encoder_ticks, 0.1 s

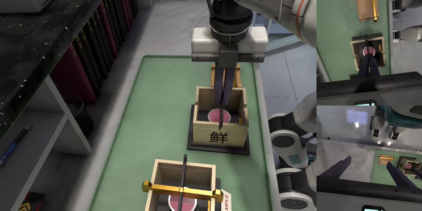R joints 147 47 -109 115 -46 98 -116, 318 -194 327, 0 0 -100, 0 100 0, 128. L joints 113 41 -111 113 104 -78 159, 409 164 122, 0 0 -100, -100 -3 0, 5. Torso joints 281. Base. Camera 430 560 529, 21 -65 -73, -97 -20 -11
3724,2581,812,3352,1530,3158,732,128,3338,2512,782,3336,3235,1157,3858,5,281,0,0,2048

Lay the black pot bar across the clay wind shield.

3724,2581,812,3353,1530,3158,732,128,3333,2514,779,3341,3223,1167,3863,0,281,0,0,2048
